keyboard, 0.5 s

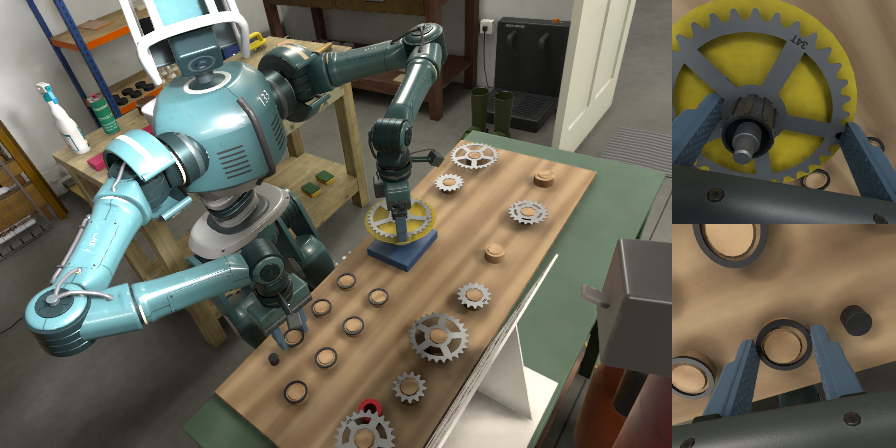R -212 739 546, 1 100 0, -74 1 -68, 42. L 28 660 755, 0 100 -1, -2 -1 -100, 94. Base. Camera 774, -11 65 75, 99 17 0

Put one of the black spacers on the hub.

R> d1 r4 w1 x6 L> f2 z15
